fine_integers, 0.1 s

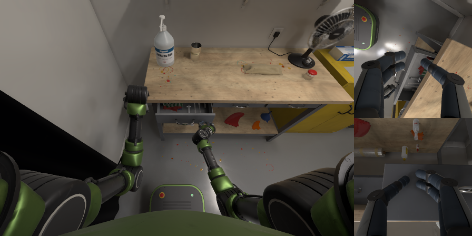R 587 -201 785, 75 1 -66, -8 99 -8, 11, tips 0 -15 145, 12 13 147, -12 13 146. L 565 185 1018, 14 4 -99, 95 26 14, 29, tips 0 24 145, 12 -22 147, -12 -22 146. Base. Head 0 58. Camera 100 0 1639, 53 0 -85, 0 -100 0
58735,-20145,78465,-1309,22882,-519,1096,0,-1505,14540,1152,1340,14658,-1151,1263,14587,56497,18473,101827,18511,24207,1730,2858,0,2352,14517,1151,-2216,14661,-1152,-2217,14623,0,0,0,8,10127

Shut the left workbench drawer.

61328,-20065,78499,-1200,22724,-571,1509,0,-1474,14545,1151,1376,14671,-1151,2003,14892,56530,18494,101795,18514,24210,1722,2892,0,2414,14521,1151,-2248,14670,-1151,-2201,14615,3,10,3,4,10126
